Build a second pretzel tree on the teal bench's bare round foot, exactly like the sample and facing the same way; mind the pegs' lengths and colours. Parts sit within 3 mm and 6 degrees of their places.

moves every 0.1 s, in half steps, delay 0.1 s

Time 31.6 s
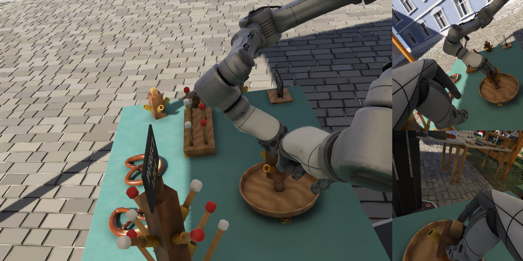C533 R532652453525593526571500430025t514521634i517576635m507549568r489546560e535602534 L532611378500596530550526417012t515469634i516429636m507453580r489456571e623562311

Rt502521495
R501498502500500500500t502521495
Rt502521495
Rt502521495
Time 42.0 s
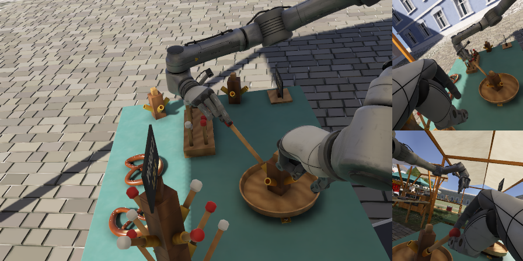C533 R503645482555564446505434425005t516536634i517567635m507548568r489547560e548611558 L532611379500596529550525417012t515469634i516429636m507453580r489456571e623562311

hold
R501500502
R501502502499498498500
R504504500
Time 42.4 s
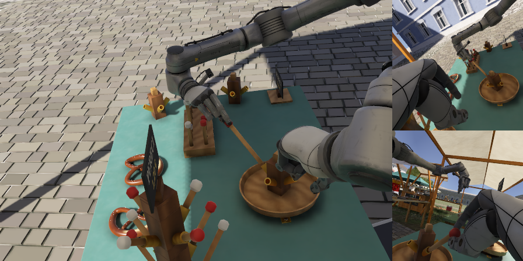C533 R502645482555564446505434425005t516536634i517567635m507548568r489547560e548611558 L532611378500596530550525417012t515469634i516429636m507453580r489456571e623562311

R507506496
R507506496
R509504496
R509504496
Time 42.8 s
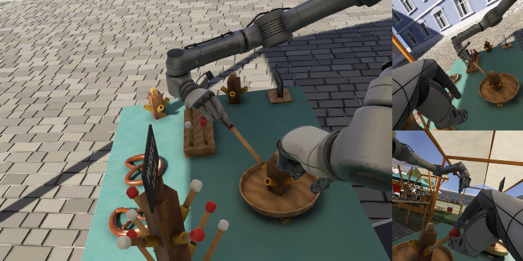C533 R503647481556564447505433426005t516536634i517567635m507548568r489547560e548612557 L532611378500596530550525417012t515469634i516429636m507453580r489456571e623562311

R509506496
hold
hold
hold
